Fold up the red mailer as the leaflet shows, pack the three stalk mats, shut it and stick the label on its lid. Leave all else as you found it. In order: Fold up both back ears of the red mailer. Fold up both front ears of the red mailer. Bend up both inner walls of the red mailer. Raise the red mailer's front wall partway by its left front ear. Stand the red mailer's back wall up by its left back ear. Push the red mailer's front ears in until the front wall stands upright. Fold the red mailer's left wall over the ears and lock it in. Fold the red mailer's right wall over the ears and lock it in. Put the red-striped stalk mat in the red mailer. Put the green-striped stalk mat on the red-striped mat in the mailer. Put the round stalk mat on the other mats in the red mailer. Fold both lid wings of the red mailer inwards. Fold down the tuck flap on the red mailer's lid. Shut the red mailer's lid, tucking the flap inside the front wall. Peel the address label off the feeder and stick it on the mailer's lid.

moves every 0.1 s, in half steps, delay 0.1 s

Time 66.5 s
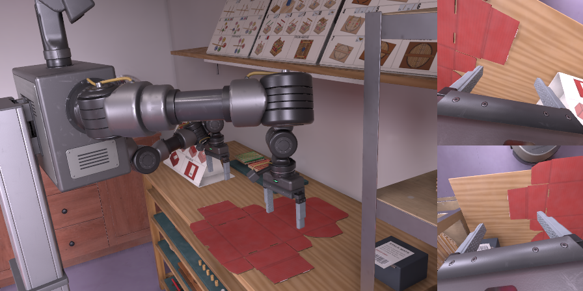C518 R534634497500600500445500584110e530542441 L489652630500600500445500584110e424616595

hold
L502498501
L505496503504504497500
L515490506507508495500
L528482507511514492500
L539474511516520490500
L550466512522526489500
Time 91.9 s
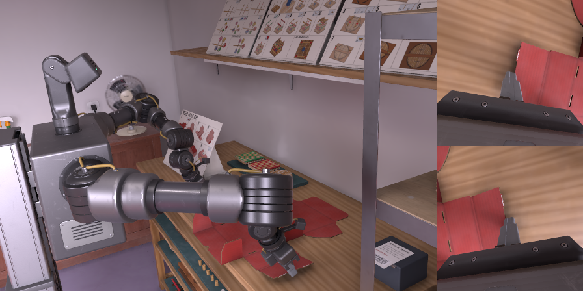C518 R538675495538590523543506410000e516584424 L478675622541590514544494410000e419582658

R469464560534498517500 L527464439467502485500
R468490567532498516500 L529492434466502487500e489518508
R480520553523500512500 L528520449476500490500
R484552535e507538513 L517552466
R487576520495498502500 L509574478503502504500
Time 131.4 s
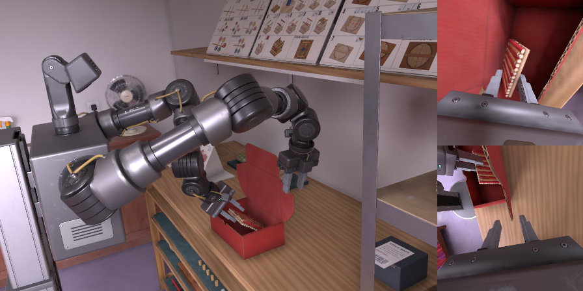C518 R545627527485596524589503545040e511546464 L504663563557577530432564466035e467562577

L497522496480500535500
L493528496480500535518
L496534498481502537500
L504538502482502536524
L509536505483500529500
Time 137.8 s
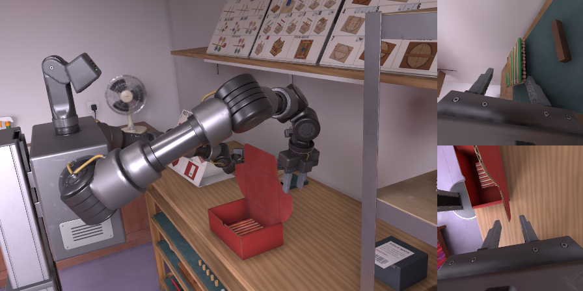C518 R545627528485596524589503545040e511546464 L521665716534520592494598481069e446616629

L500504500500500500460
L500504500500500500460
L500502500500500500460
L501500498500500500460
L498498499500500500463
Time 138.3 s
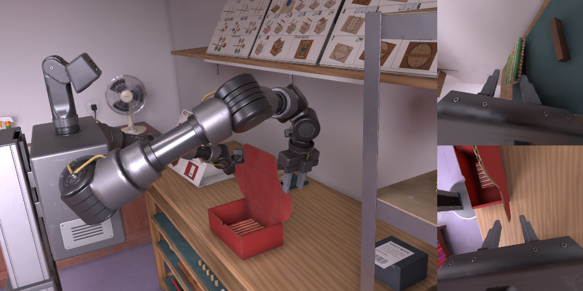C518 R545627528485596523589503545040e511546464 L521666717534519592493598482037e447618628

hold
L500498500
L501496498
L503476495e489464530
L505458491e481444546
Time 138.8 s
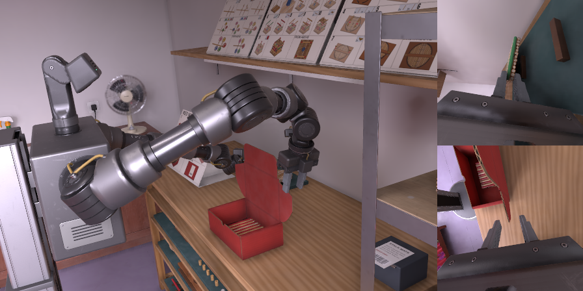C518 R545627528485596524589503545040e511546464 L521666716534519592493598482016e447617629

L502464492
hold
hold
hold
hold
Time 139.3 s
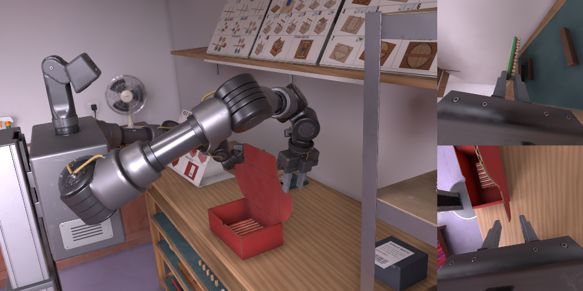C518 R545627528485596524589503545040e511546464 L521660715534519592493598482016e444609635

hold
hold
R498498499 L497498501
hold
L499496502
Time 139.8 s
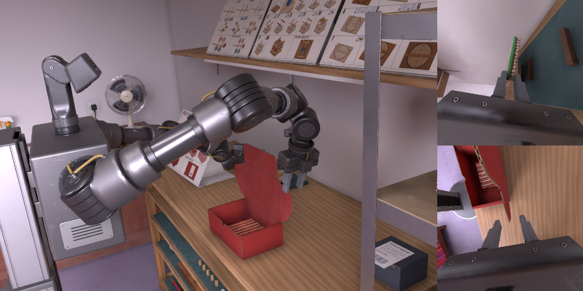C518 R545627528485596524589503545040e511546464 L521660715534519592493598482016e444609635

L500498500
hold
hold
L500484473494508504500
L500468444487514507500
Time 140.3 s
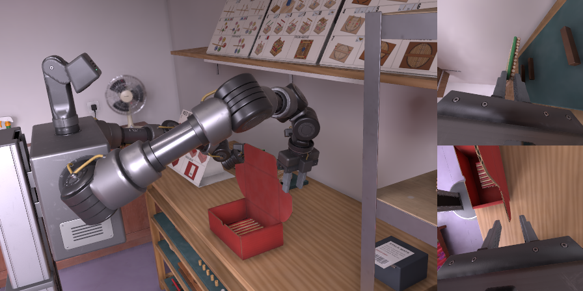C518 R545627528485596524589503545040e511546464 L521660715534520592493598481016e444609636

L495456430486518509500
L493452418483522511500
L488442401477528515500
L481434389472532515500
L471430386472534515500
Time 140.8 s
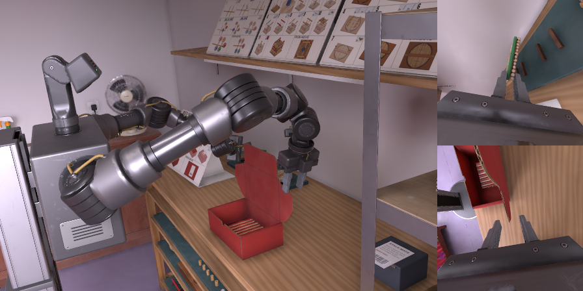C518 R545627528485596524589503545040e510546464 L519647693549538579478592469016e432587650

L462432386472536515500
L454434389472536515500
L447438394470534514500
L440440397470534514500
L432442395469534513500
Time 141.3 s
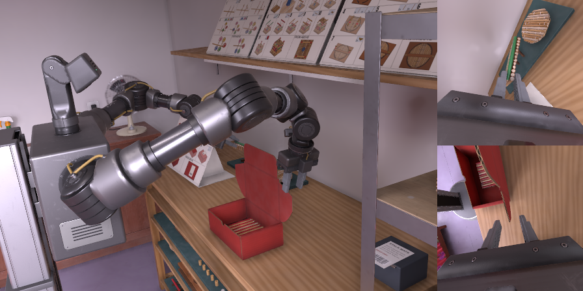C518 R545627528485596524589503545040e510546464 L510632667562559552458581458016e414570659

L426446399469534511500
L422450399468534510500e420474515
L421456401469534509500e421482513
L421464396470534507500e424494513
L421470392469532504500e431506512
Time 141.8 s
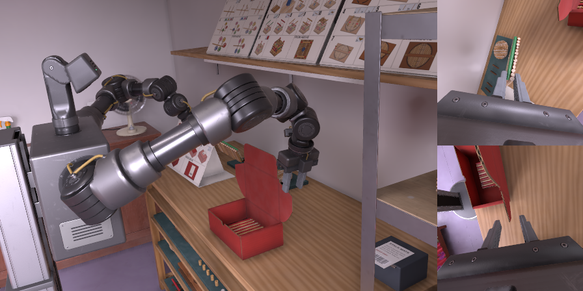C518 R545627528485596524589503545040e510546464 L488618639566574510437563455016e393563664

L429482385470532502500e440512512
L440492379470532498500
L461508374473528495500
L487522372477524493500
L516534373481522488500
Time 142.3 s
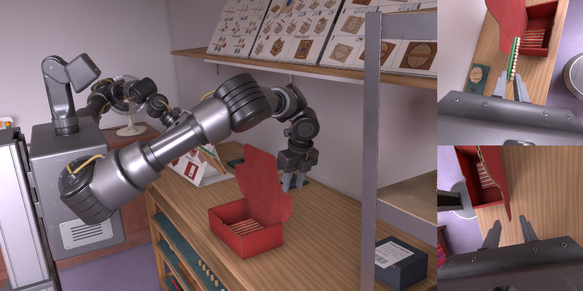C518 R544627528485596524589503545040e510546464 L474616608565572475426553459016e382566666

L538542378487518486500e593518489
L554546386491512486500
L567548391493510487500
L577550398496508487500
L585550404498504486500e627558450
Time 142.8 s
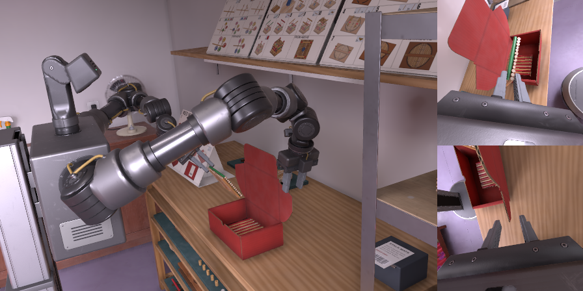C518 R545627528485596524589503545040e510546464 L486627579568562460427557464016e407572662

L565538430499502488500e589544458
L529518465
L505504491
hold
hold
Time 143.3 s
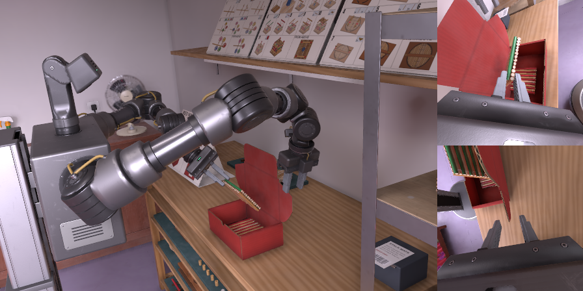C518 R545627528485596524589503545040e510546464 L496634567571557459430562464016e425580654

hold
hold
R501502498 L503500499
R501502498 L502500501
L502500501
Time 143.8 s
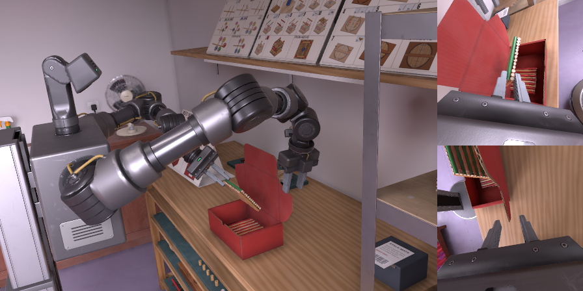C518 R545627527485596524589503545040e511546464 L497634567571557459430562464016e426580654

hold
hold
hold
L500534504500502496500
L503570511503502490500
L503588515505502482500
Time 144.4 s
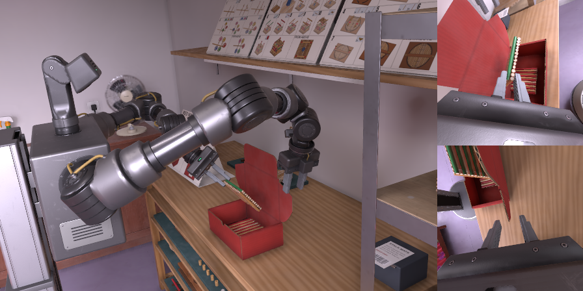C518 R545627527485596524589503545040e511546464 L497636567571557459430562465016e425583655

L505584516505504478500e455618508
L507568508504502484500e468588501
L509552500501500494510e490554493
L511536497495500509500e508514493
L509528500492498520514e519488494
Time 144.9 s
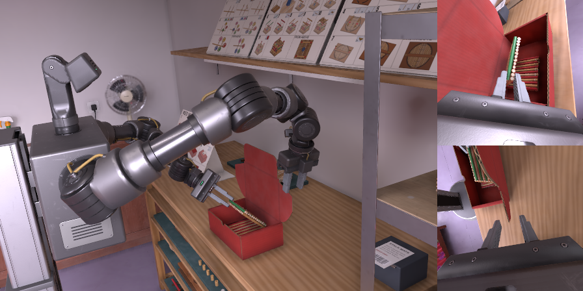C518 R545627528485596523589503545040e511546464 L499655570577549459438571468016e418608656

L504520500497492528500
L498514499504486531506
L497510496511482535500
L497512496517480536508
L496514498521480538500
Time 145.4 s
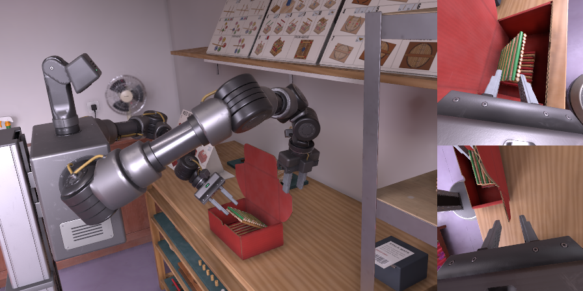C518 R545627528485596523589503545040e511546464 L500661569566566465426555462036e429598651

L496518500521482538509
L497520501521484538500
L499524502522484540512
L501524503522486540500
L504524502523488539517
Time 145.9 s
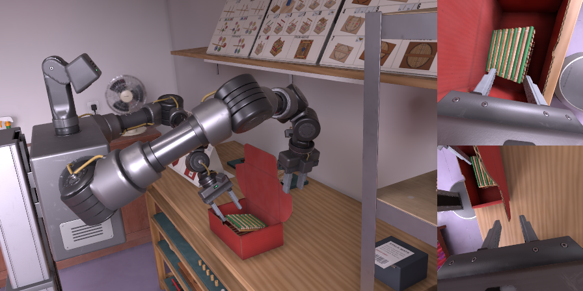C518 R545627527485596523589503545040e511546464 L499666569544589488417535458065e450582632

L507526504523490539500
L511526505522492536516
L511518505511496526500
L507508504501498516500
L503504504495500509500
